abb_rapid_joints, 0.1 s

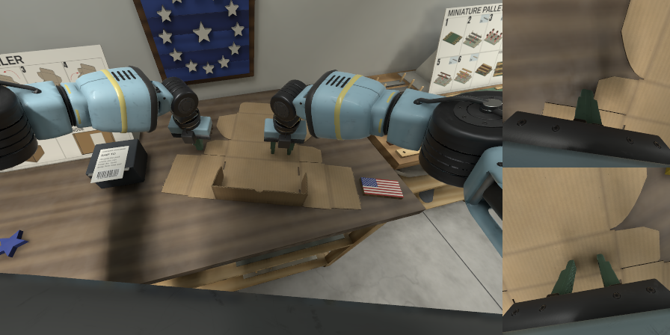R joints 113 7 -110 60 89 -67 56, 634 -58 20, 16 -1 -99, -2 -100 1, 40. L joints 114 28 -110 72 88 -63 45, 637 206 17, 17 0 -99, -2 -100 0, 0. Torso joints 412. Base. Head 4 53. Camera 186 5 510, 60 4 -80, 7 -100 0
T_ROB_R: MoveAbsJ [113.5,7.2,-109.6,59.8,89.4,-66.6,55.8], vmax, fine, tool0;
T_ROB_R: g_MoveTo 40.1;
T_ROB_L: MoveAbsJ [114.4,27.9,-110.0,71.7,87.8,-62.7,45.2], vmax, fine, tool0;
T_ROB_L: g_MoveTo 0.0;
Set_torso [412.2];
Set_base [0.0,0.0,0.0];
Set_head [4.1,52.7];

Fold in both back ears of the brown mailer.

T_ROB_R: MoveAbsJ [112.4,6.9,-109.7,58.9,88.8,-65.8,55.5], vmax, fine, tool0;
T_ROB_L: MoveAbsJ [113.6,27.2,-109.9,70.8,87.5,-62.3,45.5], vmax, fine, tool0;
Set_base [-0.2,0.1,0.0];
Set_head [4.2,52.6];
